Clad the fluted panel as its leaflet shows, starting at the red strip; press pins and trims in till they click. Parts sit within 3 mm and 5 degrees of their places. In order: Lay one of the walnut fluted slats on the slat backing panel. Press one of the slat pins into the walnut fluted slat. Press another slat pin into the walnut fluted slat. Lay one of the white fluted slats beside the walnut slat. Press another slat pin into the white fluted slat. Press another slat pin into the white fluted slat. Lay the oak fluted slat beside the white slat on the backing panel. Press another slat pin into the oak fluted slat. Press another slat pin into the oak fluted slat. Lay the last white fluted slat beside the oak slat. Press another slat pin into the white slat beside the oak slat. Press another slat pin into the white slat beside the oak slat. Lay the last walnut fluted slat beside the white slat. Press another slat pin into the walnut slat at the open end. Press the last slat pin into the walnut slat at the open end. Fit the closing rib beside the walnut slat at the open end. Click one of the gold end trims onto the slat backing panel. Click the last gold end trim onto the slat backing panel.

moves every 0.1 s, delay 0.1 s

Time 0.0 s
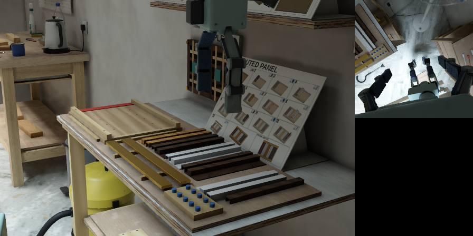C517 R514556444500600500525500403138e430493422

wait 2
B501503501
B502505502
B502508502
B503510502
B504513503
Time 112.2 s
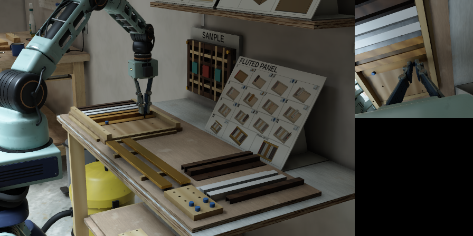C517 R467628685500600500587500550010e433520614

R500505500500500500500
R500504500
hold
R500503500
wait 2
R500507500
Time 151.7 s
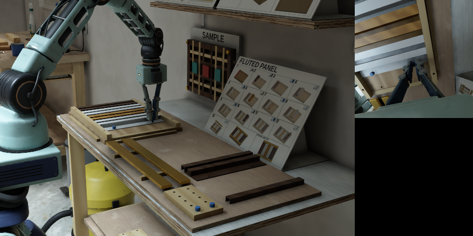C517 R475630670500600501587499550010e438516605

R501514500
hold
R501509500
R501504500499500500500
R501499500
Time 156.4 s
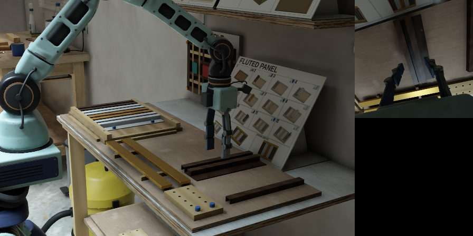C517 R526625575500600500549500413069e450511572

R501513501
R501517501
R501517501
R501513500
R500508500
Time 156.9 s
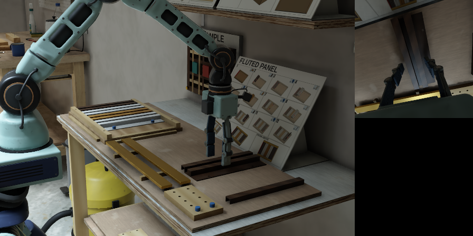C517 R527632576500600500549500413069e453513573

R500503499
hold
R500500500
R500500500499500500472
hold
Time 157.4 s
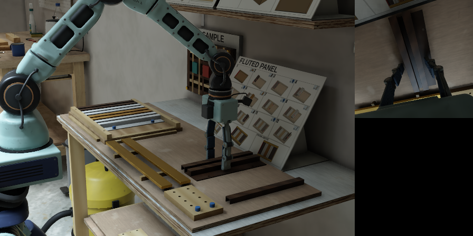C517 R527634576500600501549500413069e454514573

hold
hold
hold
hold
hold
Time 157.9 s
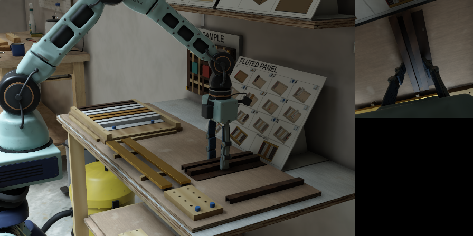C517 R527634576500600500549500413053e454514574

hold
R500495500
R500489500
R500482500
R498479502
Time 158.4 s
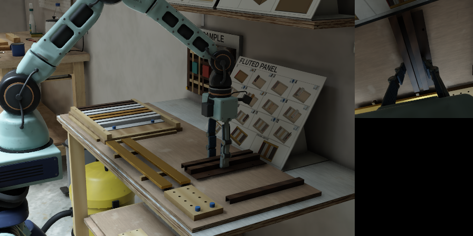C517 R527632576500600500549500413053e453513573

R492476509
R485475518
R475482529
R469491536501500500500
R466497539501500499500
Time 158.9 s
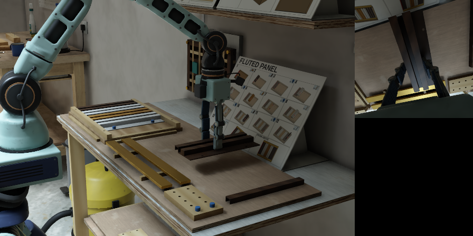C517 R518620585500600500549500413053e441505576

R466498539
R466499540
R466500540
R466500539501500500500
R465500539501500499500
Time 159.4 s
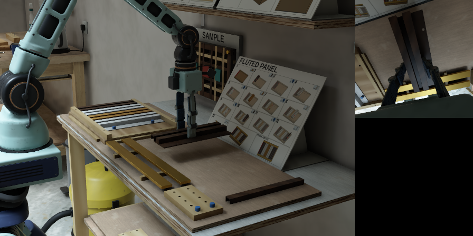C517 R500620607502600500549500413053e430500581

R466499539
R466499540
R466500539501500500500
R466500540
R467499539501499499500
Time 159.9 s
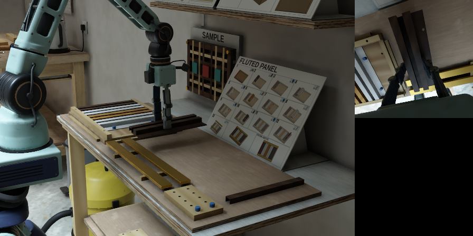C517 R482620628503600501549500413053e422498585

R466500539
R465500539
R467501538501500500500
R472502533
R476502527
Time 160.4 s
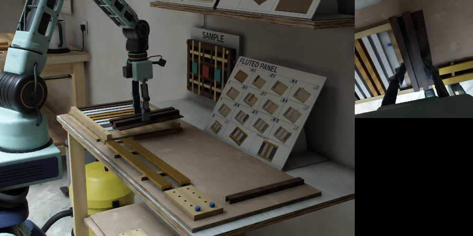C517 R464620649504600502550500413053e416499592

R484503518
R491504510
R497503504
hold
R500500500500500499500
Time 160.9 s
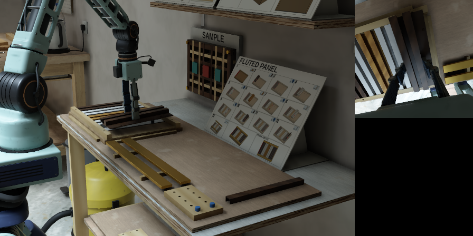C517 R458622656504600503550500413053e416500595

hold
R500500500
hold
hold
R501503499499500500500
R502507498
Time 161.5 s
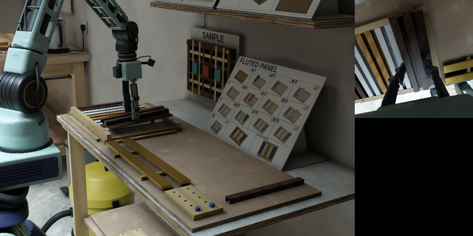C517 R458622656505600502550500413053e416500595

R501508499
R500506499
R499504499
R498504499
R499505499499500501500
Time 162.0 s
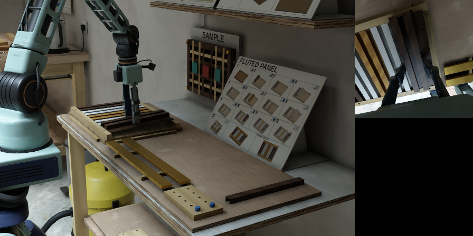C517 R458626655505600502550499413053e417501597

R500506500499500502500
R500508500499500503500
R500507501499500503500
R500505501499500502500
R500503501
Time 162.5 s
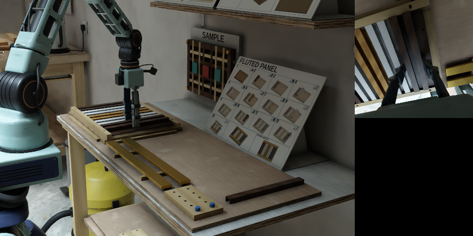C517 R458629655500600500550500413053e420504600

R500501501
R500501500
hold
hold
hold
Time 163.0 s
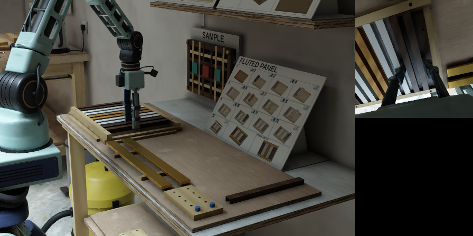C517 R458630656500600500550500413053e420504600

R501500500499500500510
R501500500499500500504
hold
hold
R499498500
R499494500
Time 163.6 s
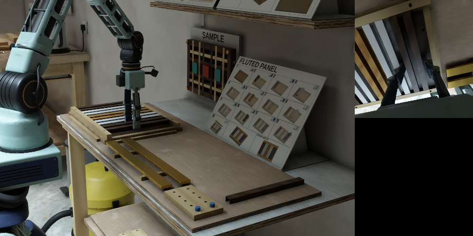C517 R458630656500600499550499413057e420504600

R500489500
R500485500
R503485493500500500463
R507486479
R512490464500497500500
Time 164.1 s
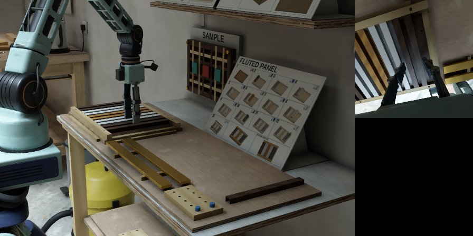C517 R459623653500600499550499413049e418501595

R515494455501493500500
R517498450500489500500
R517500448499486500500
R518500448499484500500
R517500449500483500500
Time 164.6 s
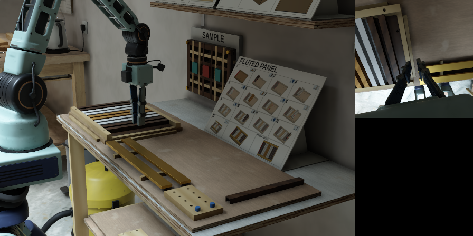C517 R467621628500600499565499424020e417496581

R517500449500483500500
R517500448499483500500
R517500449499483500500
R517500450499483500500
R517500449499483500500
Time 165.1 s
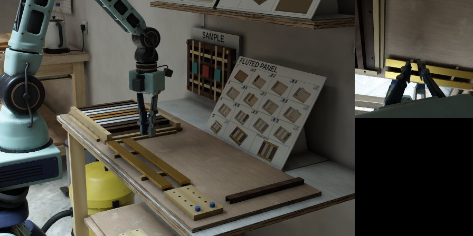C517 R476621600500600500585500448020e416493571

R518500448499483500500
R518500448499483500500
R517500448499482500500
R517500449500482500500
R517500450500483500500
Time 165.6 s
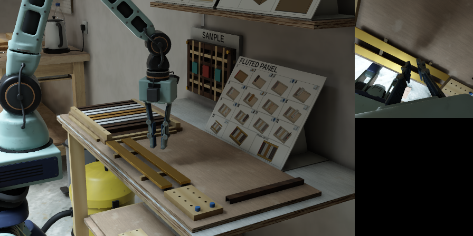C517 R485621572500600500598500478020e420494564

R517500449499483500500
R518500448499483499500
R517500448499483499500
R517500449499483500500
R517500449499483500500
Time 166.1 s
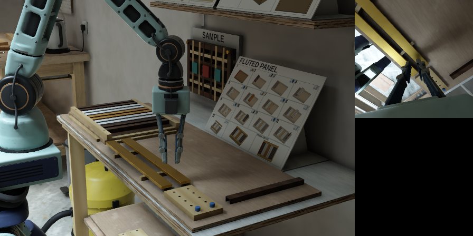C517 R494621547500600501600500506020e426496558

R518500448500483500500
R517501449500483499500e520510483
R517502449499483499500
R516505451499485500500
R515510455499488500500
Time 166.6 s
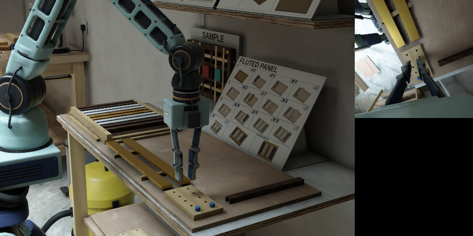C517 R504622517500600501592500540020e440503546

R513515463499492499500
R509519476500496499500
R505518486500498499500
R502514494
R500508498
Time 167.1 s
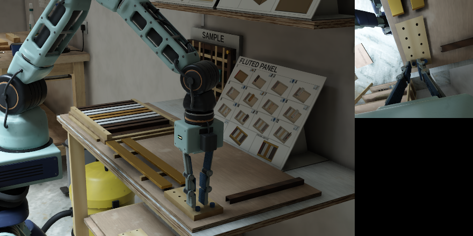C517 R509630502500600501587500550020e447510538

R500503500499500500500
hold
hold
R500500500500500500480
hold
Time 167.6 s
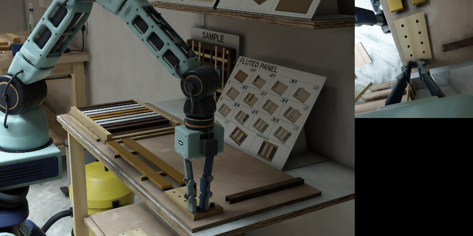C517 R509631502500600500587500550020e448510538

hold
hold
R500500500
hold
hold
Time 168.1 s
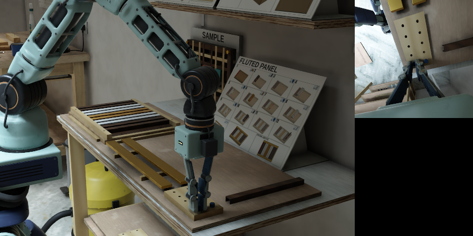C517 R509632502500600500587500550011e448510538

hold
R500496500
R500492500
R500487500
R499485502
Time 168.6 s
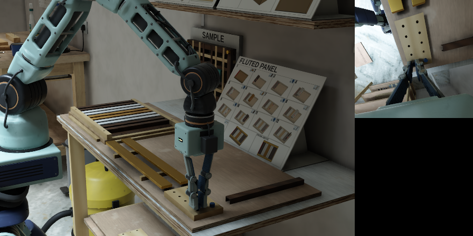C517 R509629502500600500587500550010e447509538

R495483512
R490482524
R484487537
R480493546
R478498551
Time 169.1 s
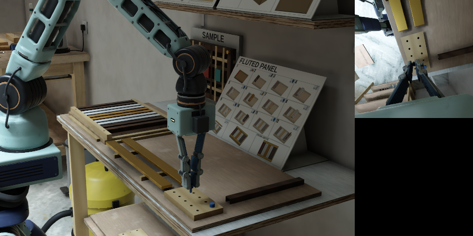C517 R502621517500600500587500550010e436501547

R478500551
R478500550
R478500551
R478500550
R479500551
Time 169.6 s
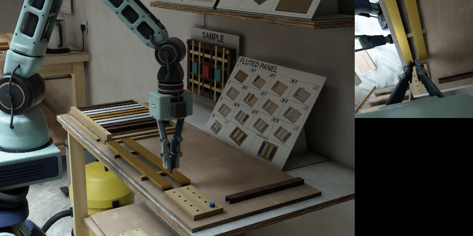C517 R491621544500600499587500550010e424495556

R478500551501500500500
R478500550
R478500550
R479500550
R479500551
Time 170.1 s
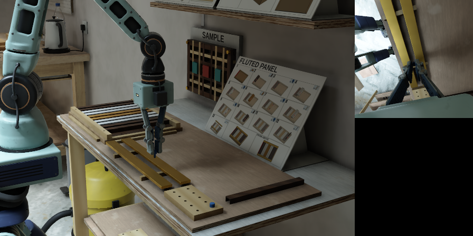C517 R479621571501600500587499550010e414492562

R478500551
R478500551
R479500550
R478500551
R478500550
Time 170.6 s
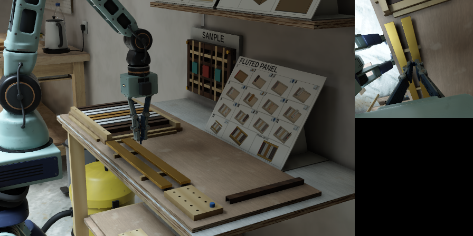C517 R468621596501600500587500550010e411491566

R479500550
R479500551
R478501551
R479503550
R482506543
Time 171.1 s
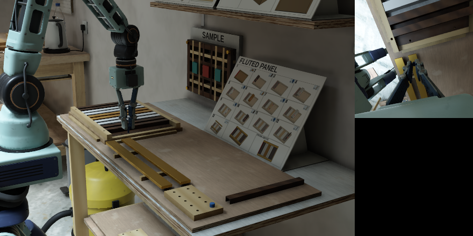C517 R457621624501600500587500550010e413493573

R485508536
R490509523
R495509511
R498506503
R500503501
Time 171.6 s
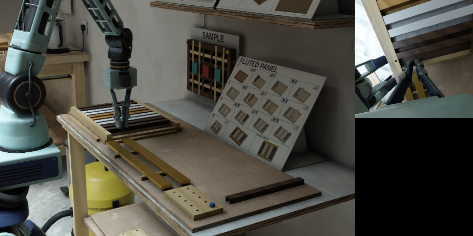C517 R451626637500600500587500550010e418496582

hold
hold
hold
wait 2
R499501499500501499500
R499503498
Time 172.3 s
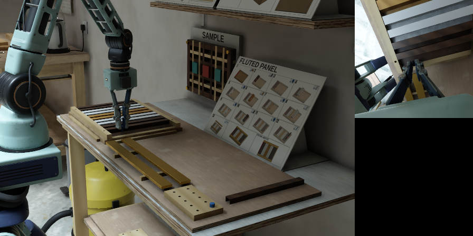C517 R451626637501600501587499550010e418496582

R499504499
R500504500
R500505500
R500506500
hold
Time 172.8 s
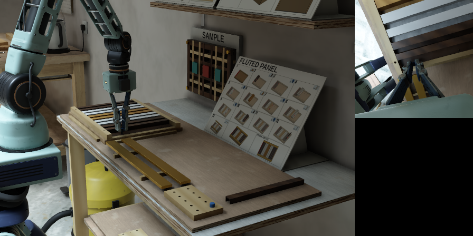C517 R451629637501600501587499549010e419496583

hold
hold
R500506500
R500511500
R500512500
R501512500
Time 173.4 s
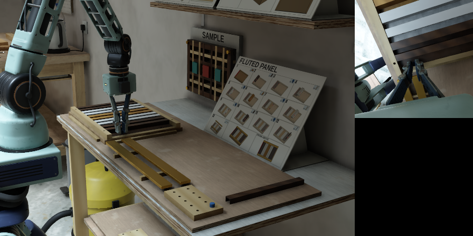C517 R451630637501600501587499549010e420497584

R501510499
R501509499
R501503499
R500498499
R500497499
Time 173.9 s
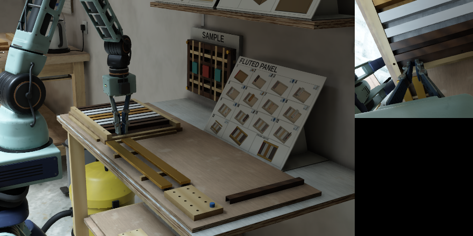C517 R451631637501600501587499549010e420497584

hold
hold
R501497499499500500510
hold
hold
hold
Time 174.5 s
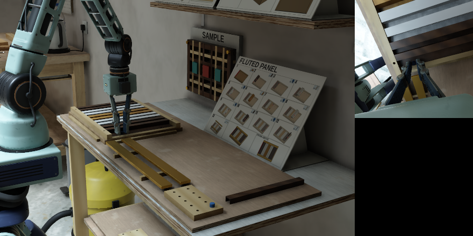C517 R451630637501600500587499549021e420497584

R500495501
R500487500
R505481490
R513480474
R520484460
